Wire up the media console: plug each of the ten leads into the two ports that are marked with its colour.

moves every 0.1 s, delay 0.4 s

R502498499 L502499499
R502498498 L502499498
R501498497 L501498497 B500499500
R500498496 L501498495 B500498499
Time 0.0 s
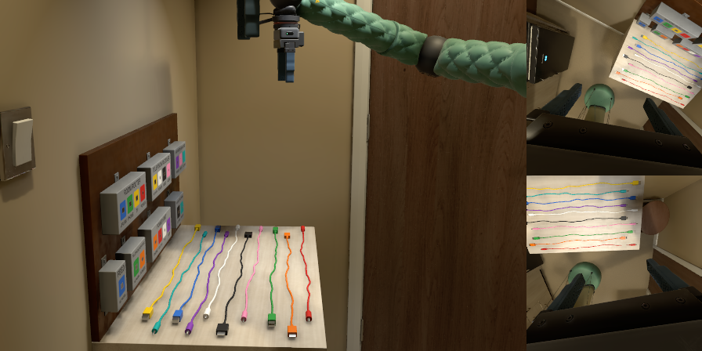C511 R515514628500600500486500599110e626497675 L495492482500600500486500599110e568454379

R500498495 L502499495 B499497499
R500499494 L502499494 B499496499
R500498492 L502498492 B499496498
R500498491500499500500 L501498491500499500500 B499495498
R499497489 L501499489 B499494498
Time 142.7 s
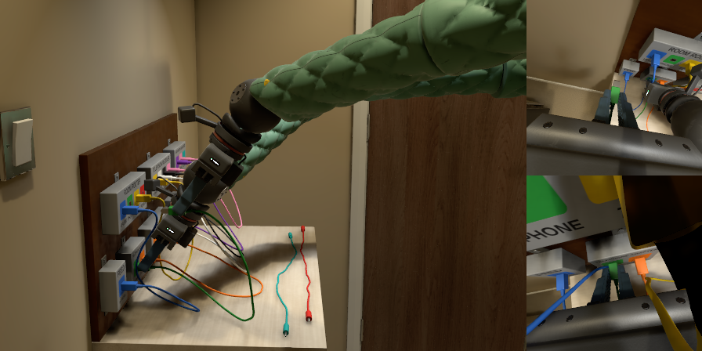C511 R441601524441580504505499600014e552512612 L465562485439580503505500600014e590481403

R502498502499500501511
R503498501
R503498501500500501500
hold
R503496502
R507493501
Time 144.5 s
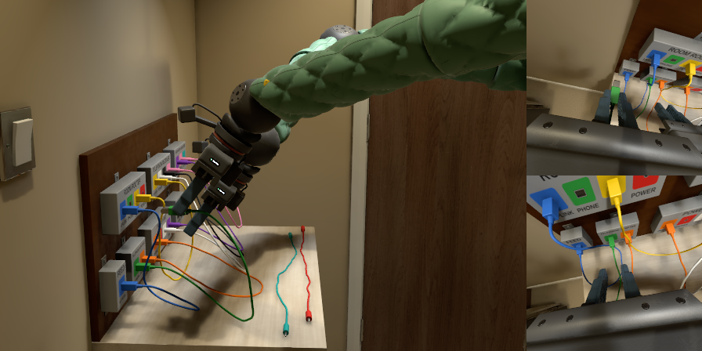C511 R466581523439580503505500600025e553491628 L465562485439580503505500600014e590481403

R509492550500505499500 L493507551e467507540
R508493545500505499500 L490505543e471507538
R508493539500505500500 L487503532
R507494533500504500500 L483501519
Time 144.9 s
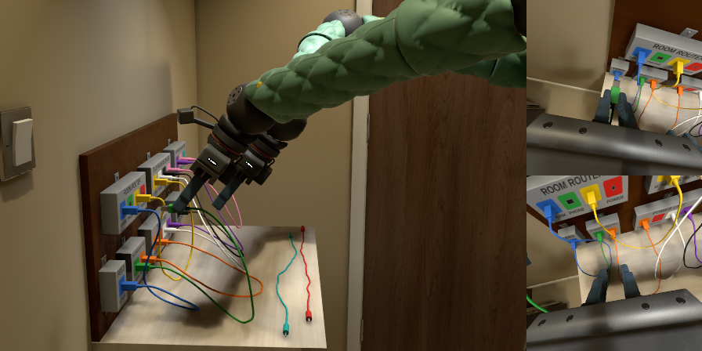C511 R478571534439579506510500600025e556481642 L463564498440580503505500600014e583480411

R506496527500503500500 L480499508
R504496520 L483498503
R503497515500501500500 L488498502
R502497509 L494498502
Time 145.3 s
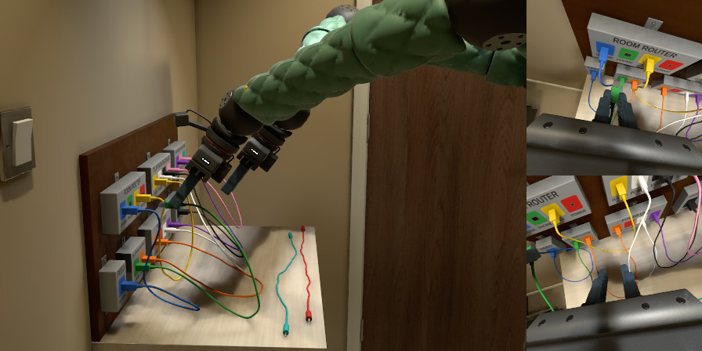C511 R482568555440580510517500598025e561477660 L457567517440580503505500600014e571482427

hold
hold
hold
hold
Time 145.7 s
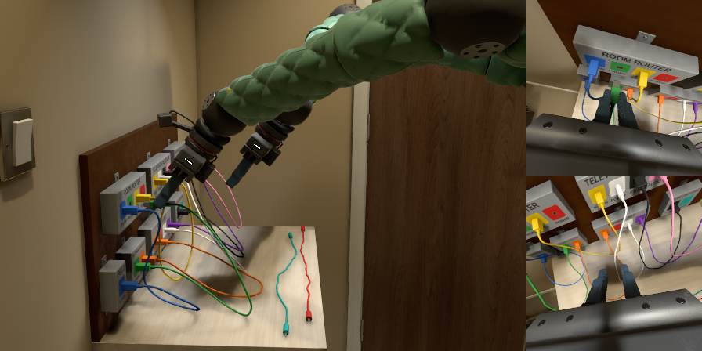C511 R483567563441580511520500598025e563476665 L449567518440580503505500600014e568483431

hold
R501499501
hold
R501499500
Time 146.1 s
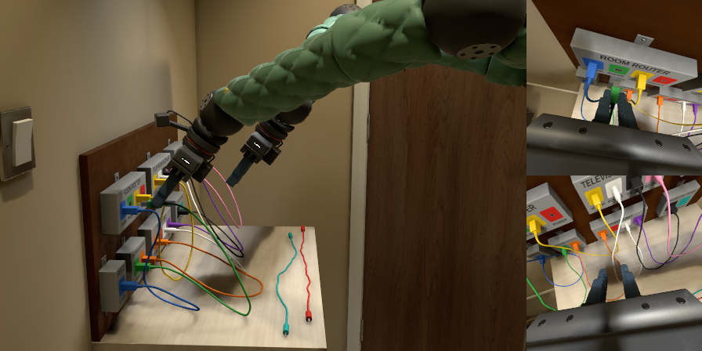C511 R483567563441580512520500598025e563476665 L449567519440580503505500600014e568483431

hold
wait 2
L497498501
L492498501
L490499502e490506516
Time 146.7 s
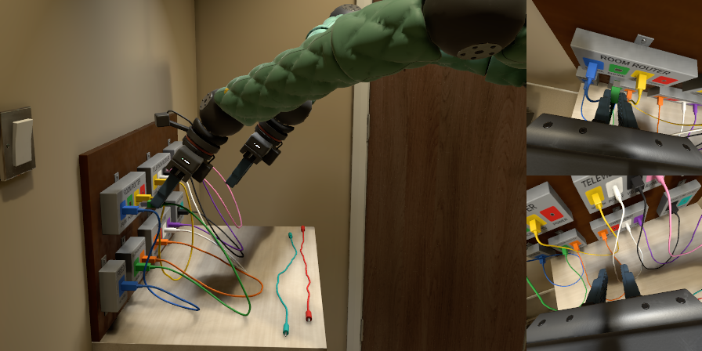C511 R483567563441580512520500598025e563476665 L449567518440580503505500600014e568483431

L490499502
L491497502
L492497501
L492498501
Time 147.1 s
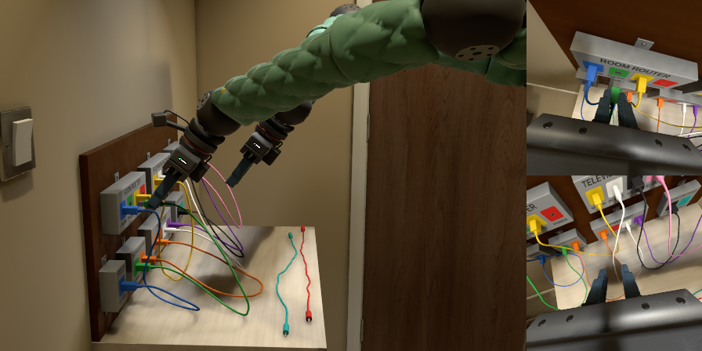C511 R483567563441580512520500598025e563476665 L447567518440580503505500600014e567484432

L492498501
L492498501
L491498501
L491498501
